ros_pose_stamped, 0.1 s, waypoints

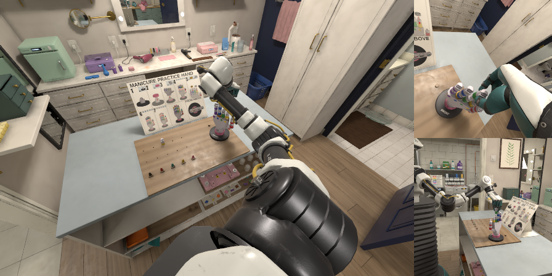R 423 -615 244, 0 0 -100, 19 -98 0, 5, tips 17 32 124, 17 58 125, 6 45 62, -10 43 56, -22 42 50. Base. Head -48 46. Camera 55 -66 677, 45 -51 -73, -74 -67 1
pose: {position: {x: 0.4230, y: -0.6149, z: 0.2441}, orientation: {x: -0.995, y: -0.097, z: 0.001, w: 0.002}}
gripper: {position: 0.0049}
thumb: {thumb_x: 0.0166, thumb_y: 0.0319, thumb_z: 0.1237}
index: {index_x: 0.0172, index_y: 0.0584, index_z: 0.1250}
middle: {middle_x: 0.0063, middle_y: 0.0453, middle_z: 0.0625}
ring: {ring_x: -0.0097, ring_y: 0.0430, ring_z: 0.0557}
little: {little_x: -0.0220, little_y: 0.0421, little_z: 0.0504}
base: {forward: 0.0000, left: 0.0000, turn_left: 0.000}
head: {pan: -0.836, tilt: 0.799}

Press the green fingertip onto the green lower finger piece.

pose: {position: {x: 0.4230, y: -0.6153, z: 0.2395}, orientation: {x: -0.995, y: -0.098, z: 0.002, w: 0.001}}
gripper: {position: 0.0000}
thumb: {thumb_x: 0.0208, thumb_y: 0.0592, thumb_z: 0.1126}
index: {index_x: 0.0206, index_y: 0.0322, index_z: 0.1119}
middle: {middle_x: 0.0063, middle_y: 0.0445, middle_z: 0.0631}
ring: {ring_x: -0.0098, ring_y: 0.0423, ring_z: 0.0560}
little: {little_x: -0.0217, little_y: 0.0421, little_z: 0.0504}
base: {forward: -0.0001, left: -0.0002, turn_left: 0.000}
head: {pan: -0.833, tilt: 0.799}
